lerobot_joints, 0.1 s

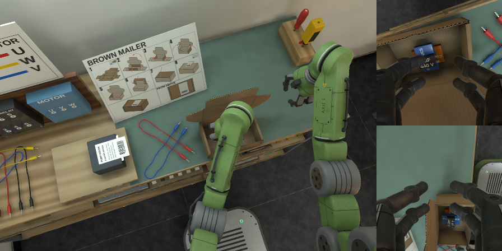R joints 12 0 85 33 119 150 -73, 550 -295 221, 9 0 -100, -100 0 -9, 30, tips 18 -23 147, 18 23 147, -18 23 146, -18 -23 146. L joints -31 6 43 75 107 160 33, 491 -36 147, 12 -3 -99, 27 96 0, 39, tips 18 27 147, 18 -28 147, -18 -28 147, -18 29 147. Torso joints 771. Base. Camera 259 161 1092, 30 -8 -95, -26 -97 0
{"right_j1.pos": 12.1, "right_j2.pos": 0.2, "right_j3.pos": 84.7, "right_j4.pos": 33.5, "right_j5.pos": 119.5, "right_j6.pos": 149.7, "right_j7.pos": -73.3, "right_grip.pos": 24, "right_thumb_x.pos": 18.4, "right_thumb_y.pos": -22.8, "right_thumb_z.pos": 146.7, "right_index_x.pos": 18.4, "right_index_y.pos": 23.0, "right_index_z.pos": 146.8, "right_middle_x.pos": -18.4, "right_middle_y.pos": 23.1, "right_middle_z.pos": 146.4, "right_ring_x.pos": -18.4, "right_ring_y.pos": -23.0, "right_ring_z.pos": 146.4, "left_j1.pos": -30.6, "left_j2.pos": 6.0, "left_j3.pos": 43.0, "left_j4.pos": 75.0, "left_j5.pos": 107.3, "left_j6.pos": 160.1, "left_j7.pos": 33.4, "left_grip.pos": 31, "left_thumb_x.pos": 18.5, "left_thumb_y.pos": 26.9, "left_thumb_z.pos": 146.7, "left_index_x.pos": 18.4, "left_index_y.pos": -27.8, "left_index_z.pos": 147.0, "left_middle_x.pos": -18.4, "left_middle_y.pos": -28.4, "left_middle_z.pos": 147.0, "left_ring_x.pos": -18.4, "left_ring_y.pos": 29.2, "left_ring_z.pos": 146.8, "t1.pos": 770.7, "forward.pos": 0.0, "left.pos": 0.0, "turn_left.pos": 0.0}

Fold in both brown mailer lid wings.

{"right_j1.pos": 7.0, "right_j2.pos": 8.3, "right_j3.pos": 82.2, "right_j4.pos": 26.0, "right_j5.pos": 115.8, "right_j6.pos": 152.8, "right_j7.pos": -71.9, "right_grip.pos": 24, "right_thumb_x.pos": 18.5, "right_thumb_y.pos": -23.7, "right_thumb_z.pos": 146.5, "right_index_x.pos": 18.4, "right_index_y.pos": 23.7, "right_index_z.pos": 146.3, "right_middle_x.pos": -18.4, "right_middle_y.pos": 23.6, "right_middle_z.pos": 146.8, "right_ring_x.pos": -18.4, "right_ring_y.pos": -23.6, "right_ring_z.pos": 146.4, "left_j1.pos": -24.4, "left_j2.pos": 0.7, "left_j3.pos": 61.7, "left_j4.pos": 61.0, "left_j5.pos": 107.7, "left_j6.pos": 163.2, "left_j7.pos": 3.5, "left_grip.pos": 21, "left_thumb_x.pos": 18.5, "left_thumb_y.pos": 19.9, "left_thumb_z.pos": 144.7, "left_index_x.pos": 18.4, "left_index_y.pos": -16.8, "left_index_z.pos": 144.0, "left_middle_x.pos": -18.4, "left_middle_y.pos": -17.4, "left_middle_z.pos": 144.0, "left_ring_x.pos": -18.4, "left_ring_y.pos": 18.2, "left_ring_z.pos": 143.8, "t1.pos": 770.7, "forward.pos": 0.0, "left.pos": -0.1, "turn_left.pos": 0.0}
